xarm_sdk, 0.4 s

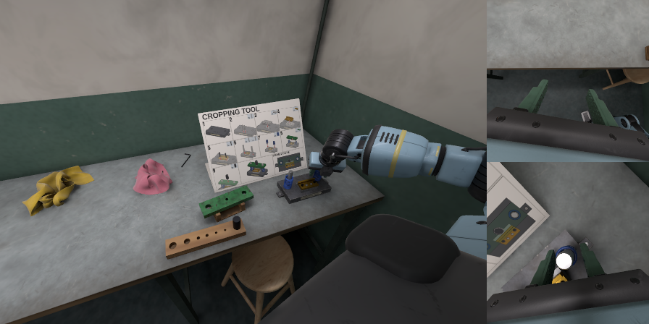R 476 -579 54, 30 -28 -91, -68 -73 1, 43. L 461 330 146, 42 -20 -89, -44 -90 0, 68. Base. Head -32 39. Camera 175 -45 548, 66 -41 -63, -53 -85 0
right.set_servo_cartesian([476.1, -579.1, 53.6, 179.6, -24.3, -42.6])
right.set_gripper_position(334)
left.set_servo_cartesian([461.3, 329.7, 146.0, -179.9, -27.6, -26.1])
left.set_gripper_position(524)
base.move(0.0, 0.0, 0.0)
head.move(-32.0, 39.1)

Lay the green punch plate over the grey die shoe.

right.set_servo_cartesian([476.5, -579.0, 72.3, 179.6, -24.3, -42.5])
right.set_gripper_position(337)
left.set_servo_cartesian([461.3, 329.5, 146.2, -179.9, -27.6, -26.1])
base.move(0.0, -0.2, 0.0)
